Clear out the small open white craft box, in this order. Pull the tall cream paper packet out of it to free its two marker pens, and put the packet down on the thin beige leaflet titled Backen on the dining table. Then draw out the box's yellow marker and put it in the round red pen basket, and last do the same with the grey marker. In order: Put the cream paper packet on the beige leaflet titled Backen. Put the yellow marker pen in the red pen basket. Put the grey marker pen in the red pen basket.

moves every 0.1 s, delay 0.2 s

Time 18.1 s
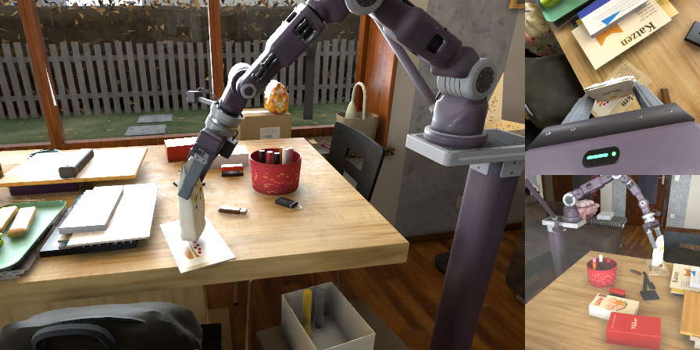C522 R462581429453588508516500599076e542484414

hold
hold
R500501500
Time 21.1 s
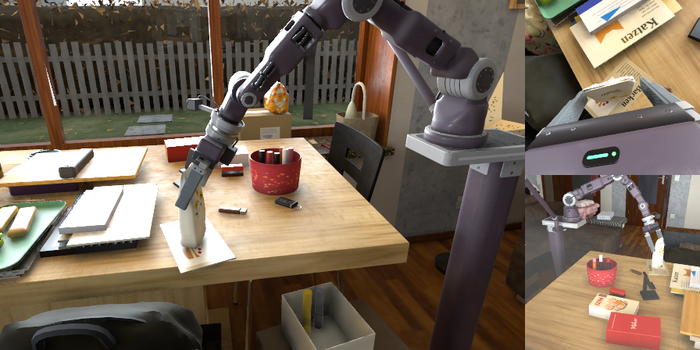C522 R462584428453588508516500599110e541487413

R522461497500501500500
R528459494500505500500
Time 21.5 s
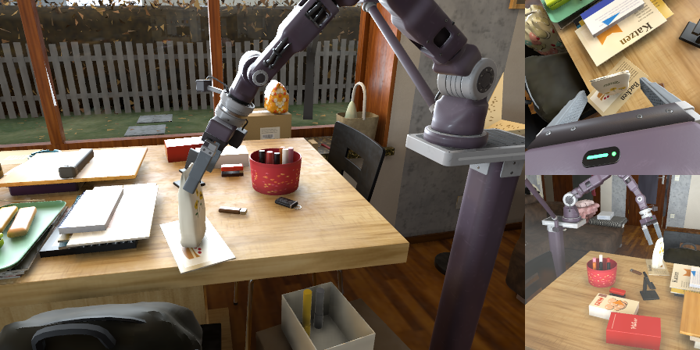C522 R468572427452588508517500599110e548476412

R533492490500525499500
R533502488501529499500
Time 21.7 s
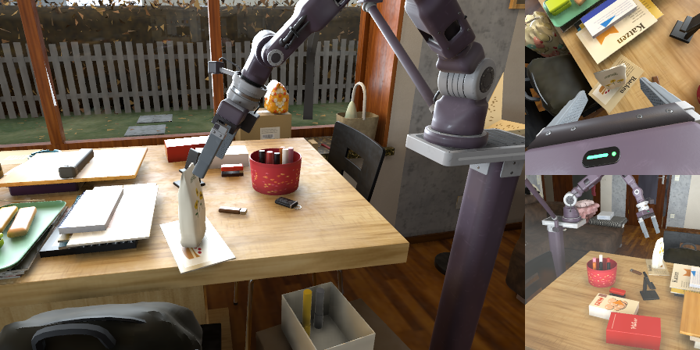C522 R475564425453588511524501597110e556470408

R534508486501530499492
R536514484500531500500
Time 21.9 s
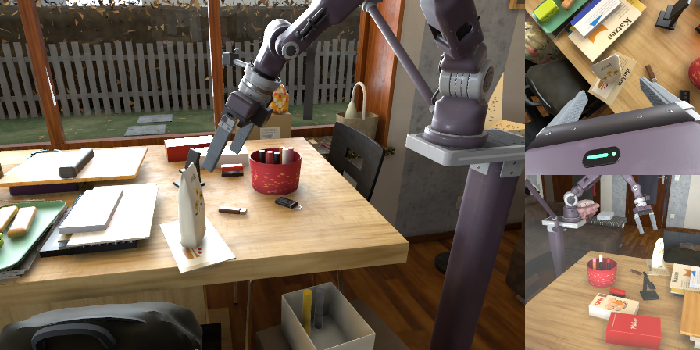C522 R482562423456588519540501591110e562470400

R539520482500531499500
R542526479500529499500
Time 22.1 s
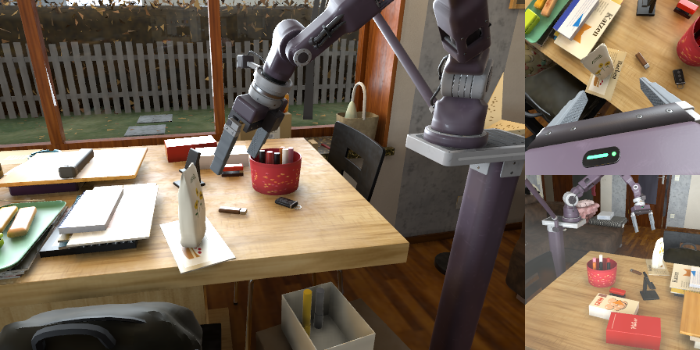C522 R489563420462588528559500580110e568474390

R544531477500526499492
R543536476500521499500
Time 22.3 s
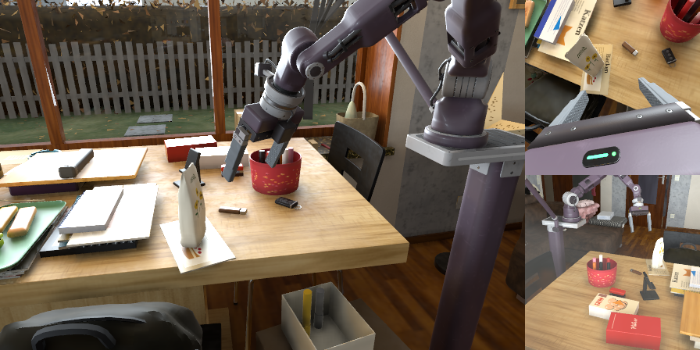C522 R497567417469588535576501565102e572480382

R542541477500515499492e516523482
R537546479500508499500e510515489
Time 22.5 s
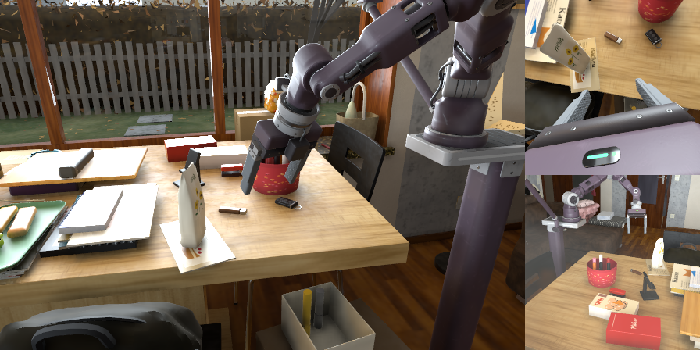C522 R506573412476588541587501549094e577487375

R532550482499501499492e504513493
R525555485499496499500e499518494
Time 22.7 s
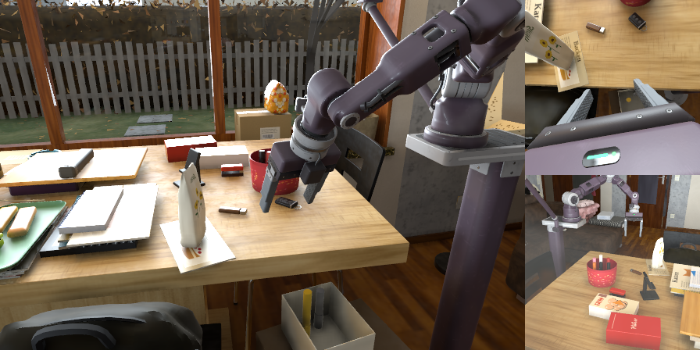C522 R515582407482588543592500538086e581492371

R518557488499494499492e494525494
R511555492498496499500e492532494
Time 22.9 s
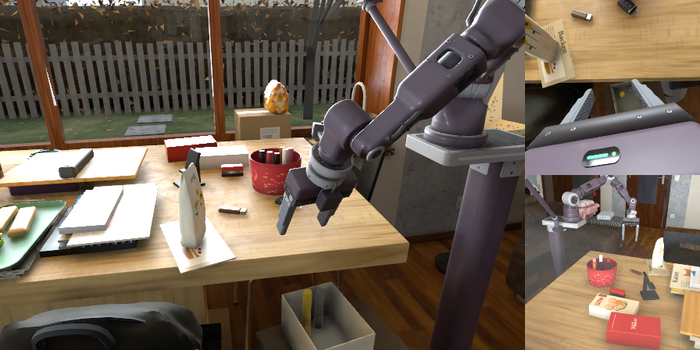C522 R522593403483588544593500537078e582495369

R505549496498498500492e493535494
R502537499
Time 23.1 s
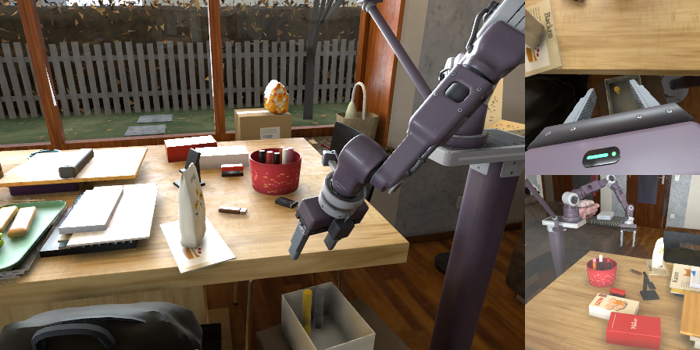C522 R526605400481588543591499540070e581501367

R501523499499499500492
R500511499
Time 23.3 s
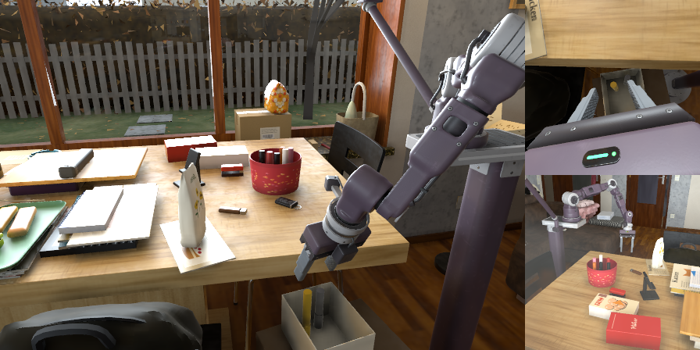C522 R528616399481588543591500542062e580509366

R499503500499500500492
hold
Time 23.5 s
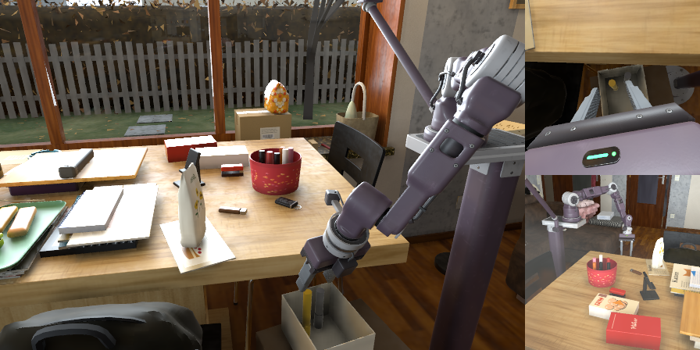C522 R528622399481589542591500542054e579514365

R500500500500500500492
hold
